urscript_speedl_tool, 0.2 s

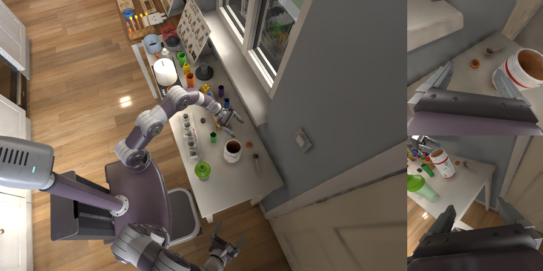R 66 1039 27, 42 58 70, 86 0 -51, 94. L 139 1109 565, 71 57 -42, -51 0 -86, 94. Base. Camera 1228, -4 90 43, 100 5 0

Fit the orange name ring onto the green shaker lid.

speedl(in_tool([0.000, 0.000, 0.000, 0.00, 0.00, 0.00]), a=5) # right
rq_move(0) # right
speedl(in_tool([-0.006, 0.000, 0.011, -0.02, 0.00, -0.01]), a=5) # left
rq_move(0) # left
set_base([0.000, 0.000, 0.00])
